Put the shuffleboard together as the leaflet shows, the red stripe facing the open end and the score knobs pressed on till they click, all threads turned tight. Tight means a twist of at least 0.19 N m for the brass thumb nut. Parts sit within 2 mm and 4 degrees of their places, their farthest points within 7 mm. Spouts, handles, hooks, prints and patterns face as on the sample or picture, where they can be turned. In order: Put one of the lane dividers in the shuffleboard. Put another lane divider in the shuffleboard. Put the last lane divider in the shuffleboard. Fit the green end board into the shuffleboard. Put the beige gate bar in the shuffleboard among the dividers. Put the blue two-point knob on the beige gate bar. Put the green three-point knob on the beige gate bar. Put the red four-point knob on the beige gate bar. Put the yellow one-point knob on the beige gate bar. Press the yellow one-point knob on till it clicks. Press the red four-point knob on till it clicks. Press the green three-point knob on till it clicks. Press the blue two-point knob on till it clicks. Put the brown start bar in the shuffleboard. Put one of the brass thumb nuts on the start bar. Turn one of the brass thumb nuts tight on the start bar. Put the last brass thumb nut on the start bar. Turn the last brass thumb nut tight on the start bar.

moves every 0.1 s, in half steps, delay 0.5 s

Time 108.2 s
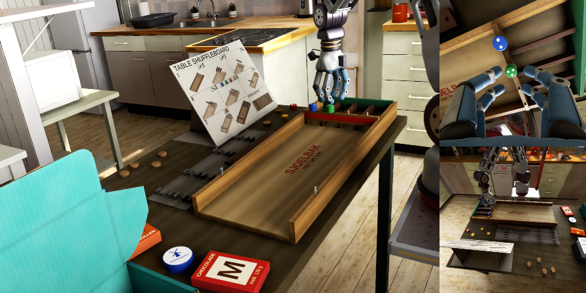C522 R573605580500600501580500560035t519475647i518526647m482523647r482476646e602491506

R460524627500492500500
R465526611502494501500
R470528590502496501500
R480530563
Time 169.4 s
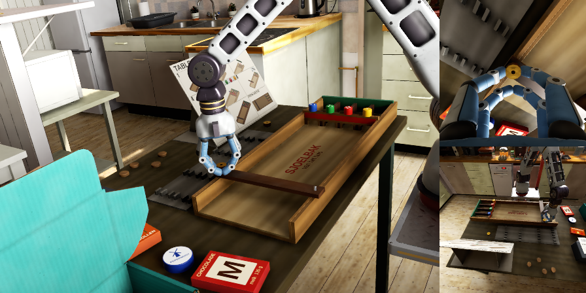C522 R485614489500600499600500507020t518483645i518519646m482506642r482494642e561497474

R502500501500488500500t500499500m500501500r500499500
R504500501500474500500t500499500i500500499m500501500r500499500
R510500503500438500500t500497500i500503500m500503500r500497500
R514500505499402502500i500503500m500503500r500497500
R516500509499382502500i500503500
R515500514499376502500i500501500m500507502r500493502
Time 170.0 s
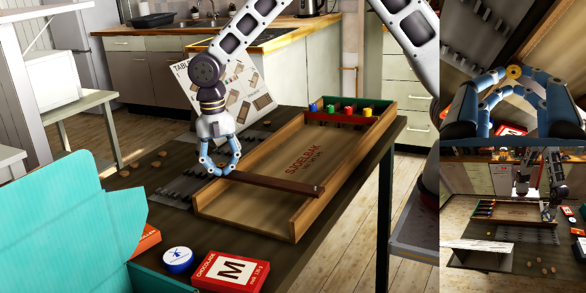C522 R485614489500600499600500509024t518482646i518521646m482508642r482493642e561497474

R511500516500374500500t500499500i500499500m500510503r500490503
R508500516500376500500m500510503r500490503
R504500518500376500500m500507502r500493502
R500500520499376502500t501499501r500496502
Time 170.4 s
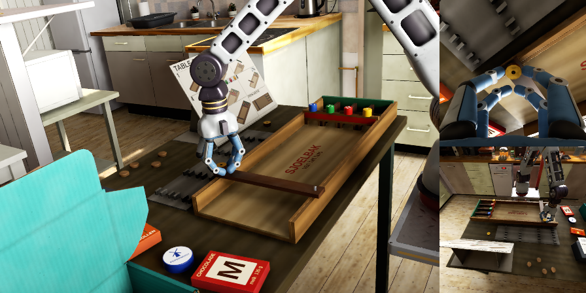C522 R487614489500600500588500547029t518479646i518524646m482510642r482490642e563497474

R496500519500376500500m500502501
R492500517500376500500m500502501r500498501
R489500514500376500500r500499500
R486500512497376500500
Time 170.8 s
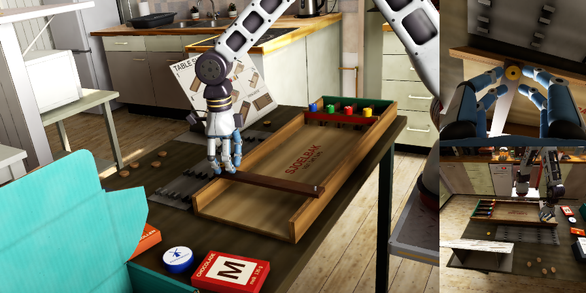C522 R489614492500600500523500597030t518478646i518524646m482519645r482481645e564496475

R484500508499376502500
R481500506500374500500
R482500501500374500500
R480502497500376500500
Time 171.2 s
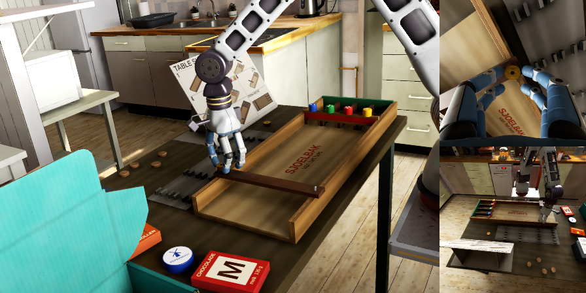C522 R489614496500600500441500581031t519477647i518523646m482523646r482477647e564496477

R483500492499376502500
R484500488499376502500
R488500486499376502500
R489500484500376500500
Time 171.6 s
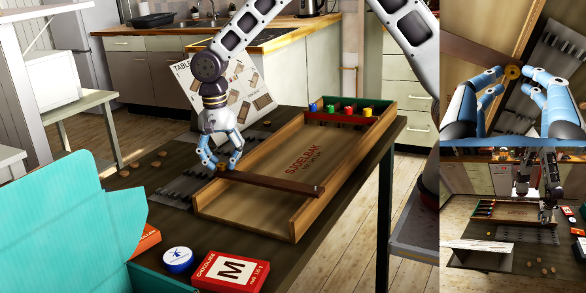C522 R486614498500600500400500508031t519477647i518523646m482523647r482476647e561498478

R493500482500376500500
R497500480500376500500
R503500482499376502500
R506500482499376502500
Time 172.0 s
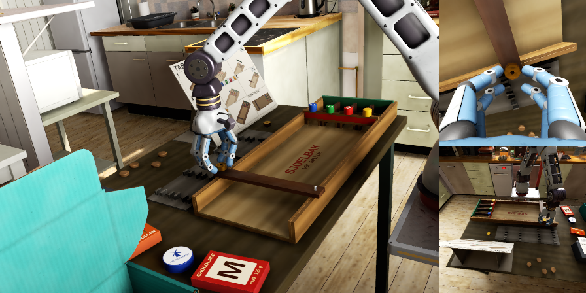C522 R482614496500600499429499430031t519477647i518523646m482523647r482476647e559499478

R509500484500376500500
R511500486500384500500
R509500492500422500500
hold
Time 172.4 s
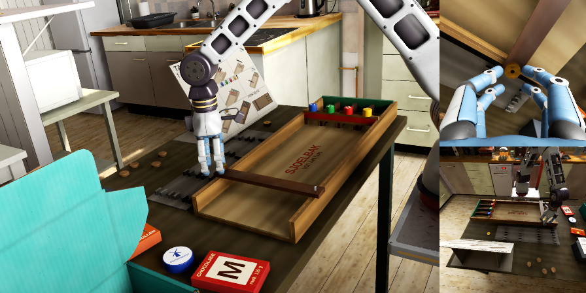C522 R481614493500600500506500400031t519477647i518523646m482523647r482476647e558500476

R500500500500494500500
hold
hold
R502498501500502500500t500504500i500498501m500496500r500503500
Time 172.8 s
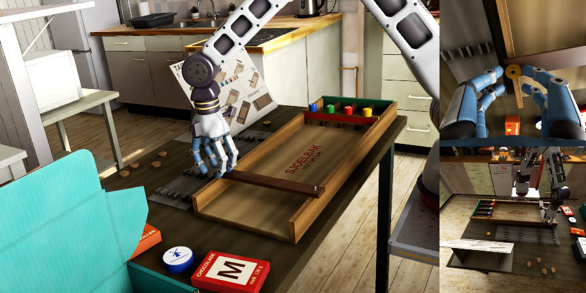C522 R482614490500600500579500438031t519477647i518523646m482523647r482476647e559499475

R502498501500504500500t500505500i500496501m500495500r500505500
R502498501500508500500t500505500i500496500m500495500r500505500
R499500502500516500500t500504500i500494500m500495500r500505500
R494500505500554500500t500504498i500494498m500495498r500504498
R490500510500596500500t500509496i500487495m500489495r500510495
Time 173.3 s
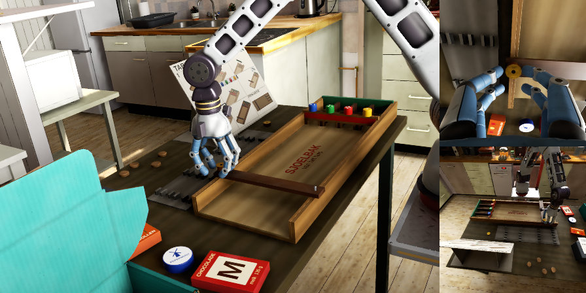C522 R483614489500600500587500451031t519477647i518523646m482523647r482477647e560499475

R491500516500620500500t500514494i500481492m500484493r500516493
R492500517500624500500i500481492m500486494
R497500518501626498500t500515495i500480493r500509497
R501500518501626498500
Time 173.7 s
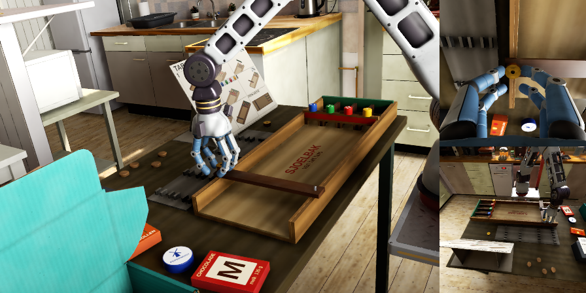C522 R483614489500600500584500446024t519481647i518521647m482518647r482482647e560498475

R506500519501626498500
R510500517500626500500m500494498
R512500514500626500500t500512495i500482493m500496499r500504499
R514500511500626500500t500511496i500484494m500497500r500502500
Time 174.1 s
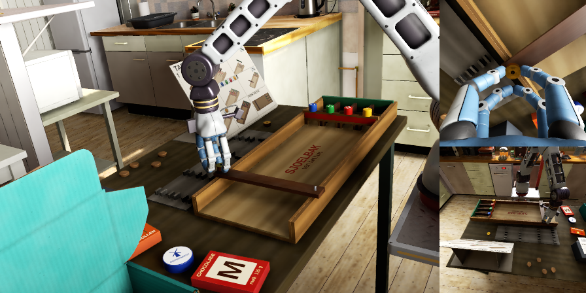C522 R481614492500600499526500403020t519483646i518519646m482506642r482493641e559499476

R517500508501626498500t500510496i500486495m500499500r500501500
R518500503501626498500t500509497i500488496m500500499r500499500
R518500499501626498500t500508497i500489496m500501500r500499500
R518500496500626500500t500507498i500491497m500502501r500498501
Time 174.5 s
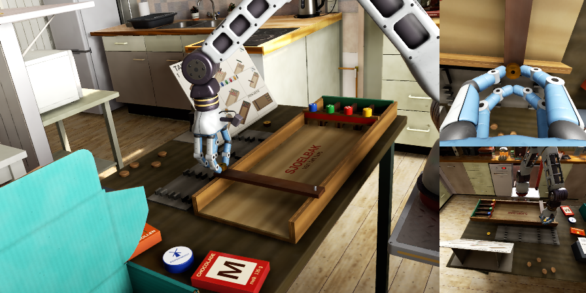C522 R482614496500600499434499425020t518483647i518519647m482506642r482494642e559499478

R517500490500626500500t501507497i499490497
R516500489500626500500t501508497i499489496m500500501r500500501
R511500486501624498500i499489496
R508500483501624498500i499489496
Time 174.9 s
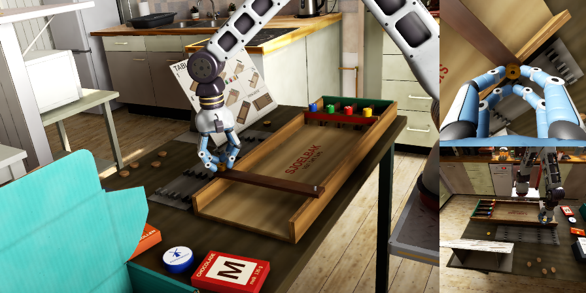C522 R485614497500600500400500491020t518483647i518519647m482507643r482493643e561498478

R504500481501626498500i499490497m500501500r500500499
R502500481500626500500t500507498i499491497r500498500
R497502480500626500500t500506498i499492497m500502500
R493500482500626500500i499491497m500501500
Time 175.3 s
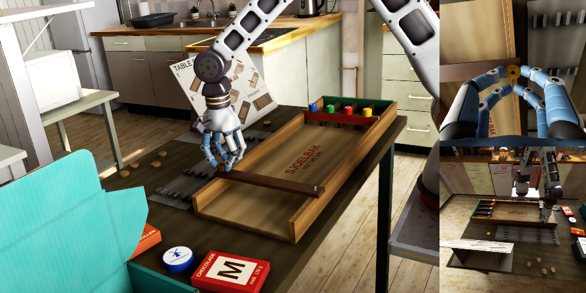C522 R489614496500600499429500570021t518483647i518519647m482508644r482491644e563497477

R489500484501626498500t500507497i499489496m500499499r500501499
R485500486501626498500t500509497i499487496m500497499r500503499
R483502490501626498500t500510496i499486495m500496498r500505498
R483500492500618500500t500511496i499483494m500494498r500506498
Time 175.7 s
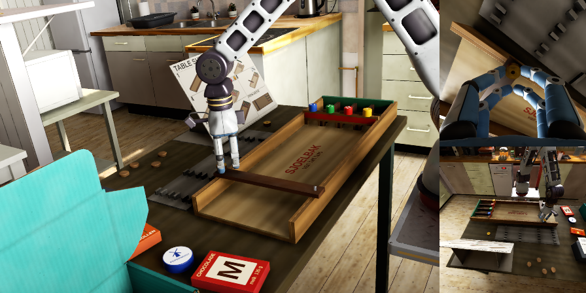C522 R490614493500600500507500600021t519483647i518519647m482508644r482491643e564496476

R490500497500578500500i499484494m500496498r500504498
Rt500510496i499485495m500497499r500502499
R500500500500506500500t500509496i499486495m500499499
Rt500509497i499487496m500499500r500501500
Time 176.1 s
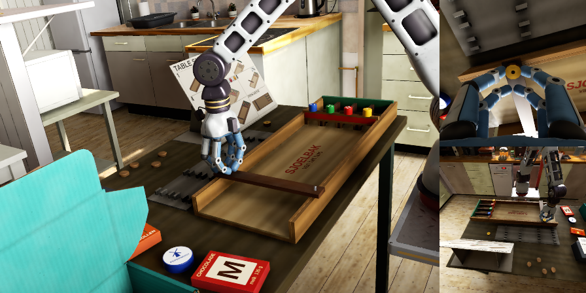C522 R488614489500600500581500559021t518483646i518520646m482508643r482491643e563496474

Ri499487496
Rt500505499i499493498m500499500r500501500
R500500500500498500500t500501500i500499500r500500499
Rt500500499i500501500m500500499
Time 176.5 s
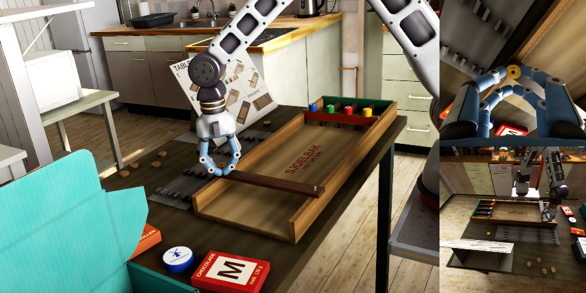C522 R486614489500600499600500507020t518483646i518519646m482506643r482493642e562497474

R500500500500496500500t500499500m500501500r500499500
R501500498500492500500i500501500m500502500r500499500
R503500500500484500500t500499500m500502500r500498500
R506500502500458500500t500495500i500505500m500506501r500494501
R512500504500420500500t500494499m500511502r500490502
R517500508499390502500t500497500i500503500m500512503r500489503
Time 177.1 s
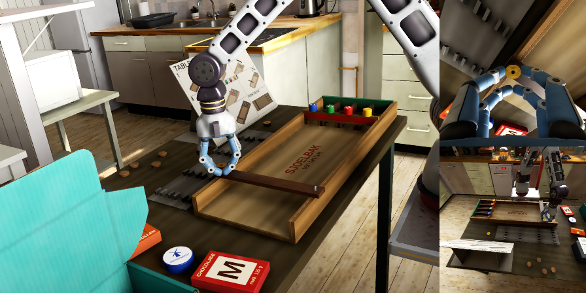C522 R486614489500600499600500508023t518482647i518521647m482507643r482492642e562497474

R516500512499378502500r500491503
R512502514500376500500i500499500m500506502
R509500514500376500500i500498500r500497501
R507500518500376500500
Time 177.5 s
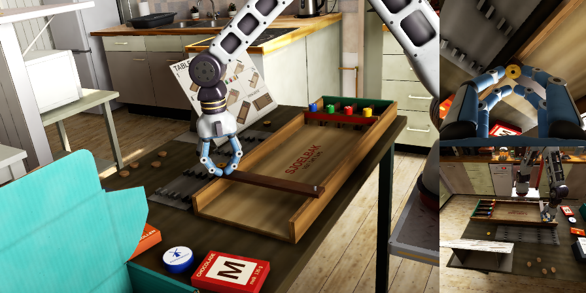C522 R486614489500600500598500522027t518479647i518522647m482510643r482490643e562497474

R503500520499376502500
R498502519500374500500r500499500
R494500518500374500500
R489500514500376500500
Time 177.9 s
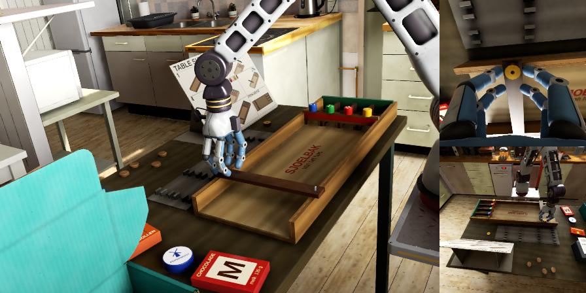C522 R489614491500600500543500590033t518476647i518525647m482522646r482478646e564496475

R486500515497376500500
R484500511500376500500
R482500507500376500500
R482500501500376500500
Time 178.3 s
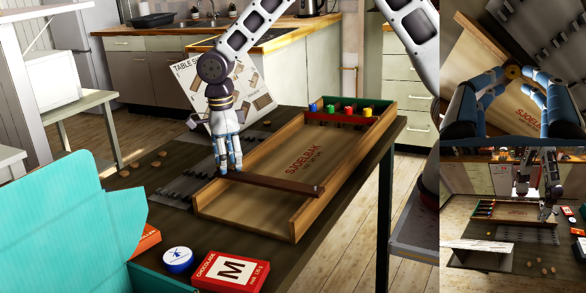C522 R490614495500600500460500592031t518476647i518524647m482523647r482477646e564496477

R482502501499376502500
R481500496499376502500
R483498492500376500500
R485500486500376500500
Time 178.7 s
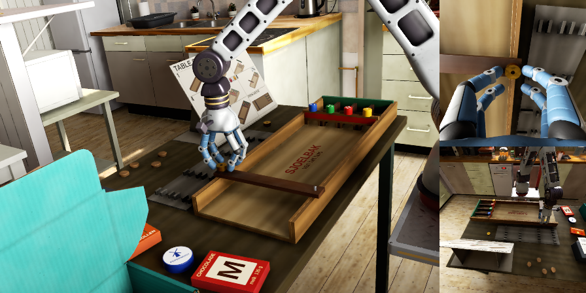C522 R487614497500600499408500540031t518476647i518524647m482523647r482477646e562497478

R489500484499376502500
R492500481499374502500
R496500482500374500500
R499500482500376500500
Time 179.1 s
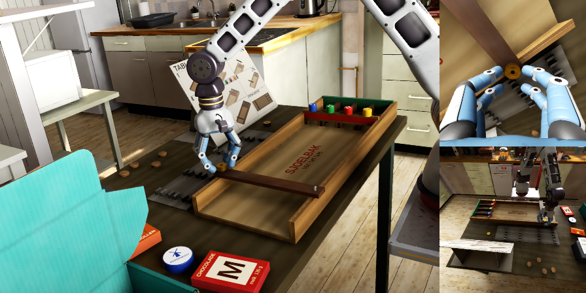C522 R484614497499600499410499457031t518476647i518524647m482523647r482477646e560499478

R503500482500376500500
R508500483499376502500
R512500484499376502500
R511500488500402500500
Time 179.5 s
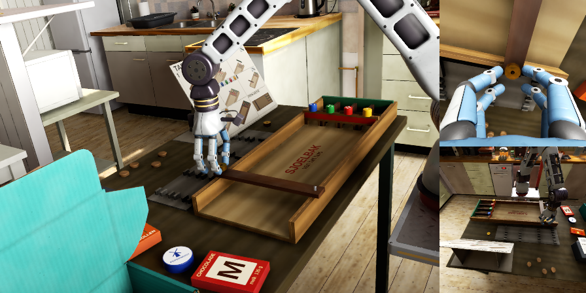C522 R481614494499600499485499401031t518476647i518524647m482523647r482477646e558500477

R506498495500448500500
R501500498500484500500
hold
hold
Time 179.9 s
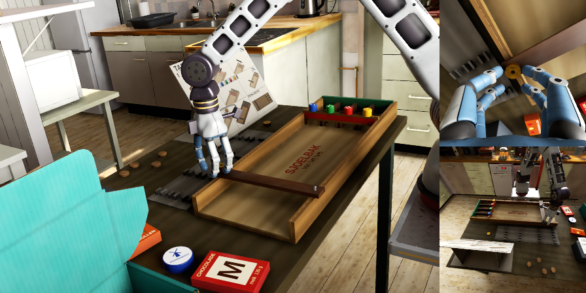C522 R482614490500600499565500424031t518476647i518524647m482523647r482477646e559499475

R499498502500502500500t500504500i500496500m500496500r500503500
R499498502500504500500t500505500i500495500m500495500r500505500
R499498502500508500500t500505500i500495500m500495500
R499500502500516500500t500505500i500499500m500496500r500505500
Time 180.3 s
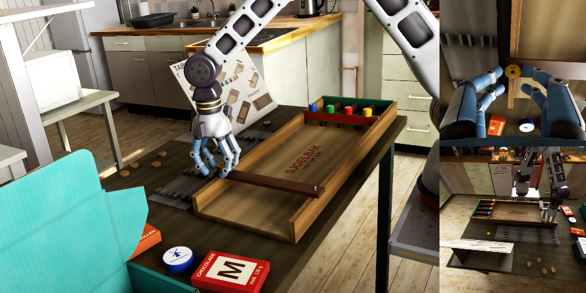C522 R483614489500600500587500450031t518476647i518524647m482523647r482477646e560498475

R494500508501554498500t500503499i500494498m500496499r500503499
R490500513501596498500t500508497i500486495m500489496r500510496
R491500516500620500500t500513494i500479491m500483492r500516493
R492500517500624500500i500479491m500485493r500515493
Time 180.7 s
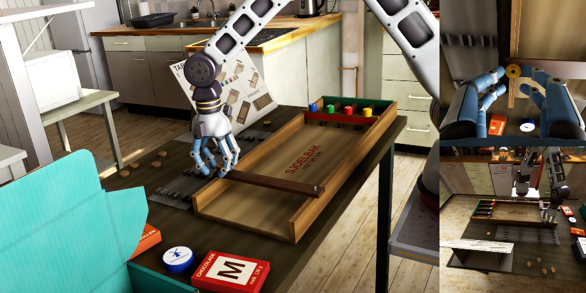C522 R483614489500600500586500449025t518480647i518521647m482519647r482480646e560498475

R497500518500626500500t500514495i500478492m500490496r500510496
R501500518501626498500
R506498519501626498500
R508500519501626498500i500480492m500494498r500507498
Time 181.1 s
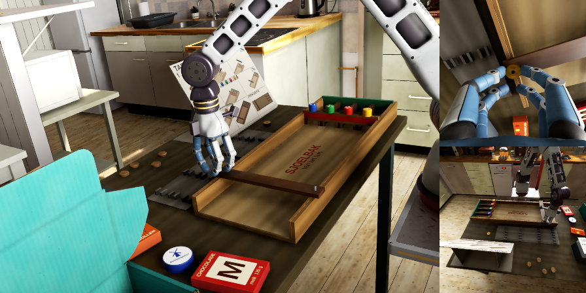C522 R481614491500600500546500411020t518483646i518519646m482508643r482491643e559499476

R512500514502626501500t501512496i500482494m500496499r500504499
R514500511502624501500t501510496i500484494m500498499r500502499
R517500508500624500500t500508497i500487496m500501500r500499500
R519500504501626498500t500507498i500490497m500503501r500498501
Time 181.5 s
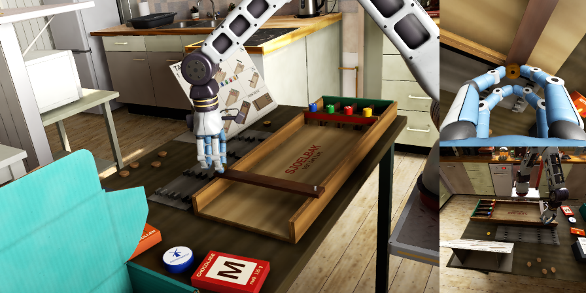C522 R481614494500600500472500404020t518483647i518518647m482505642r482493642e558500477

R520500500501626498500t500506498i500491497m500503501r500497501
R518500496501626498500
R516500492500626500500i500491497m500502501r500498501
R516500489500626500500
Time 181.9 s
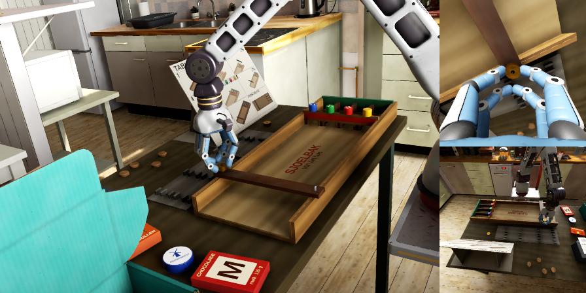C522 R484614497499600500409499459020t519483647i518519647m482506643r482493643e560499478

R514500485500626500500t500507497i500490497m500499500r500501500
R508500483500626500500
R504500481501626498500
R502500481501626498500t500508497i500489496m500499499r500502499
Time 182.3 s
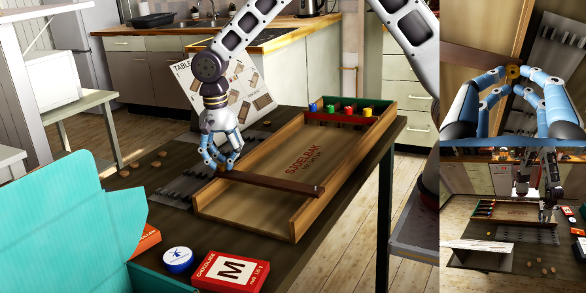C522 R487614497500600500410500543021t518482647i518519647m482509644r482490644e562497478

R497500480501626498500i500488496m500498499
R493500482500626500500t501509497r500502499
R489502484500624500500i499486495m500498499r500502499
R485500486502624501500
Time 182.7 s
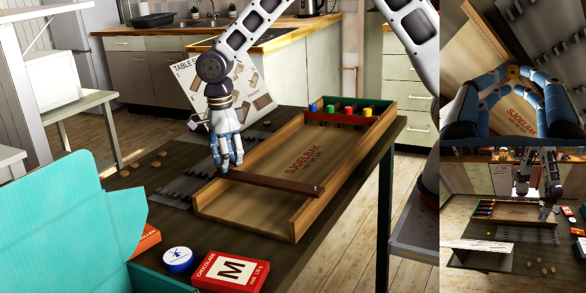C522 R490614494500600500475500597021t518482647i518519647m482508644r482490644e564496477

R483500490503626500500t500509497
R482500494501618498500i499487496
R487500498500578500500
hold
